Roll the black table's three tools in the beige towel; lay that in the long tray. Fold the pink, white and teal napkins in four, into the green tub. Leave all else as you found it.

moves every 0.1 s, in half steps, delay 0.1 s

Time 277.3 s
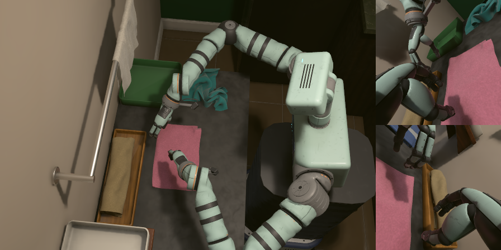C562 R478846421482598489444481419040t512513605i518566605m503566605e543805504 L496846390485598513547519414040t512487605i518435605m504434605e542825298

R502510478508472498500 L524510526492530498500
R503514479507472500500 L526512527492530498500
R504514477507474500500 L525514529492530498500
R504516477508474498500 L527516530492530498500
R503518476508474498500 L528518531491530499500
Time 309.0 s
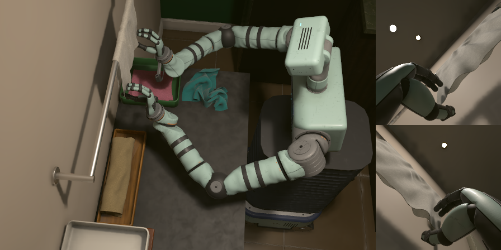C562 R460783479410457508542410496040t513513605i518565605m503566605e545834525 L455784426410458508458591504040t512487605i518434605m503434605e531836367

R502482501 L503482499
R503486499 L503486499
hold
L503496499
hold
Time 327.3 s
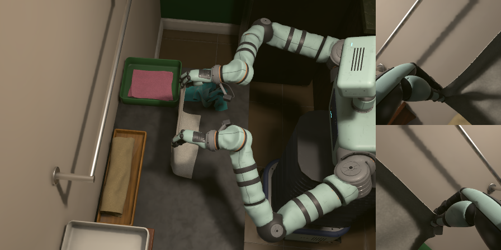C562 R500805444444582506418443507000t511538605i517545606m502543607e574804506 L495805390444582506582557492000t509461604i515455606m502456606e568816326

R475518506499500497500 L473516503499500495500
R474518508499500495500 L473516503
R474518508499500495500 L474518501499500497500
R474518505499500495500 L476520502500500496500
R475518506500500496500 L476518502499498495500
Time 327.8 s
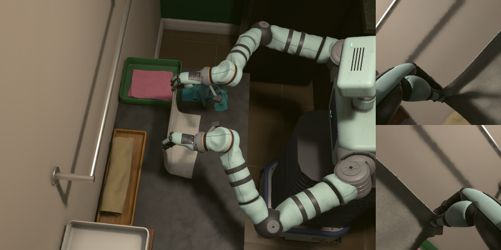C562 R492811445448585505415448508000t511538605i517545606m502543607e573805504 L487811391448585505585553492000t509461604i515455606m502456606e567817329

R475518506500500496500 L476520502499498495500
R477520507 L476520502499500497500
R478520506499500497500 L477520500499500497500e494500510
R478520506499500497500e495502488 L478520501499500497500
R478522506499500497500 L478522501499500497500
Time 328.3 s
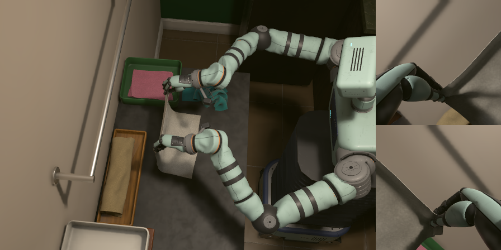C562 R485817446452587505413451508000t511538605i517545606m502543607e572807500 L480817391452588505587548492000t509461604i515455606m502456606e565818333

R480522507499500497500 L478522501
R482522508499500497500 L480524502499500497500
R483520506 L483522502
R484518507498500499500 L486518501
R490512506 L488512500500500500500
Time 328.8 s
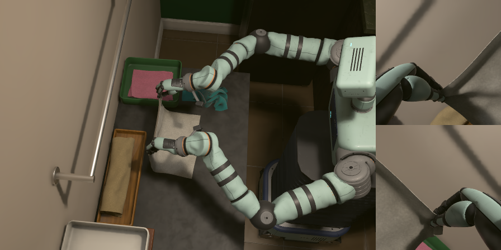C562 R479824446454589504412454508000t511538605i517545606m502543607e571809497 L474824392454589505588546492000t509461604i515455606m502456606e564819336

R494508506501500498500 L494508499499500497500
L498502499
hold
R502496504499502502500
hold
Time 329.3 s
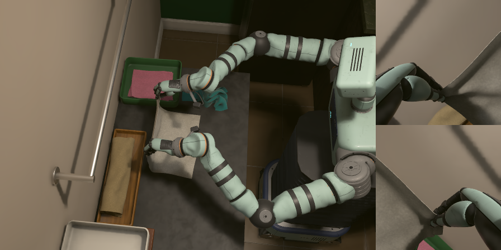C562 R478826446455589504411455508000t511538605i517545606m502543607e571809496 L473825392455589505589545491000t509461604i515455606m502456606e563819337

hold
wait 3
R501504505500500500500 L502506501
R500514504499500497500 L502516501
R501524503 L502524501499500497500
R503530502499500497500 L504528500
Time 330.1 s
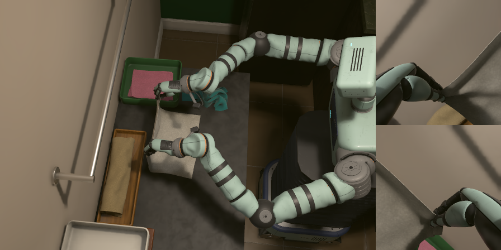C562 R478827446456589504411455508000t511538605i517545606m502543607e571810495 L473827392455589505589545491000t509461604i515455606m502456606e564820337

R509530501 L509530501499500497500
R513526498499500497500 L513528501
R522522499 L521522500
R531514499500500500500 L529514498
R535510500e506508517 L534510497
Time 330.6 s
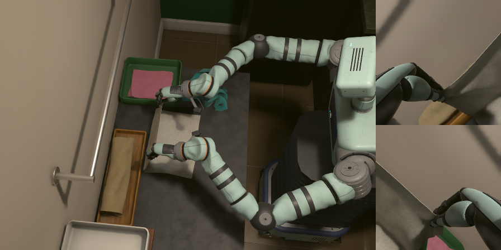C562 R480836446458590504410457509000t511538605i517545606m502543607e572815497 L475836392457590504590543491000t509461604i515455606m502456606e565825336

R535508500502500501500 L536508498
R535508500 L536508498
R535510500500500500500 L534510497499500502500
R533512499499500502500 L532512498
R532516498 L529514498502500501500
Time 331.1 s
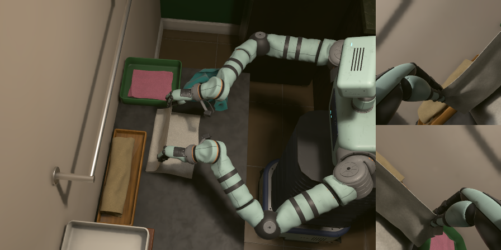C562 R489839445456590504411456508000t511538605i517545606m502543607e574818502 L484839392456590504589544491000t509461604i515455606m502456606e569829330

R531516499501500503500 L529516498502500501500e511510485
R531518499 L529516498499500502500
R531518499 L529518498499500502500
R528520500499502502500 L529520498501500503500
R528520500501502503500e505514507 L526520499
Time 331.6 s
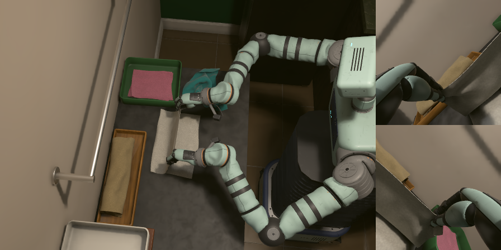C562 R497844445455589504411454508000t511538605i517545606m502543607e576823506 L492844391455589504589546491000t509461604i515455606m502456606e572833326

R528522500 L526522499499502502500
R526522499501500503500 L524522498501502503500
R524522498500500504500 L524522498500500504500
R522520499 L522522499
R519518499501500503500 L519518499501500503500
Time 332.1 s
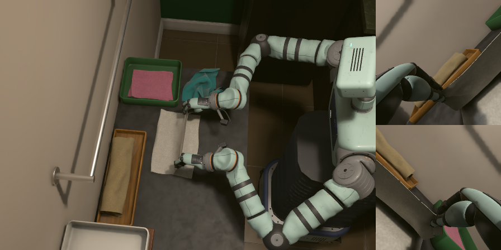C562 R504851444452587505413451509000t511538605i517545606m502543607e578829508 L498851391452587505587549491000t509461604i515455606m502456606e577838323

R513514501 L514514499
R509508501 L510508499
R506504501 L506504501
hold
L502496501499500502500
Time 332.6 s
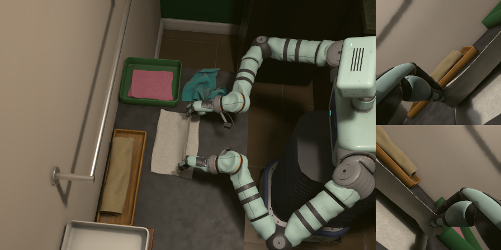C562 R507855444451587505414450509000t511538605i517545606m502543607e579832509 L501855390451587505586550491000t509461604i515455606m502456606e579841321

hold
hold
R504500500501500503500 L503500499
R509504501 L503504499501502503500
R513508501500502504500 L504508500
